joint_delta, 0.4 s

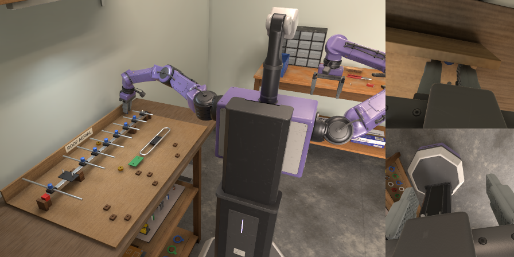R joints 151 51 60 117 -12 -115 95, 381 -188 300, 0 0 -100, 0 -100 0, 94. L joints 108 52 -51 38 54 -69 34, 320 843 38, 0 21 -98, 100 1 0, 24. Torso joints 645. Base. Camera -956 -151 859, 78 35 -52, 40 -91 -1

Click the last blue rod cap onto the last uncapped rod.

L480506517493501509498500 B500500500
